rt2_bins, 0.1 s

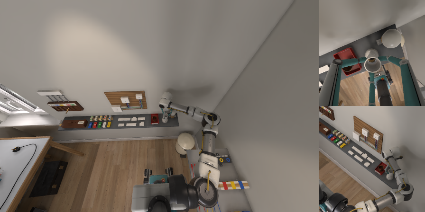R 636 -96 100, 0 0 -100, -80 -61 0, 40, tips 0 -25 198, 25 14 199, -22 14 199. Base. Camera 64 -10 1060, 59 -2 -81, -5 -100 0

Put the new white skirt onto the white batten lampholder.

0 128 130 125 128 130 129 219 128 128 128 128 128 128 128 128 128 128 128 128
